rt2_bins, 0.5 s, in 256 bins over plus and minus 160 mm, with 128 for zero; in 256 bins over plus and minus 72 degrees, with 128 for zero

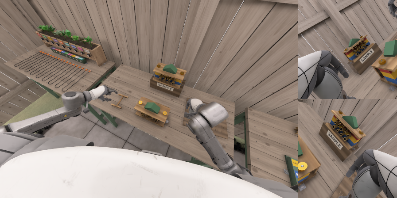R 435 -168 220, 0 0 -100, 100 7 0, 31, tips 13 18 134, 16 83 136, 7 47 80, -11 44 71. L 471 340 200, 38 -30 -88, -69 55 -48, 31, tips 13 -18 135, 16 -84 136, 7 -47 81, -11 -44 71. Base. Camera 123 15 770, 55 11 -83, 19 -98 0

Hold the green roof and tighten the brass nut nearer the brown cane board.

1 128 128 128 128 128 128 180 128 128 128 128 128 128 128 128 128 128 128 128 128 128 128 128 128 128 179 128 128 128 128 128 128 128 128 128 128 128 128 128 128 128
